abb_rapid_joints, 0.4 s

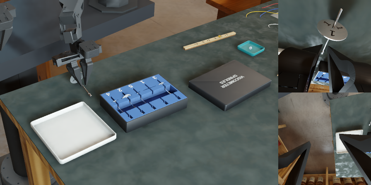R joints 33 12 79 -2 92 35, 406 -251 234, -2 -5 -100, 3 100 -5, 66. L joints 55 48 59 -14 61 52, 435 9 31, 30 -5 -95, 16 99 0, 13. Camera 1256 -595 744, -56 58 -60, 70 71 3
T_ROB_R: MoveAbsJ [33.3,11.7,79.0,-1.7,92.0,35.2], vmax, fine, tool0;
T_ROB_R: g_MoveTo 66.0;
T_ROB_L: MoveAbsJ [55.1,48.4,58.8,-14.3,61.1,51.6], vmax, fine, tool0;
T_ROB_L: g_MoveTo 12.7;

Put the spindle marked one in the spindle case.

T_ROB_L: MoveAbsJ [55.1,48.8,59.5,-14.4,60.2,51.9], vmax, fine, tool0;
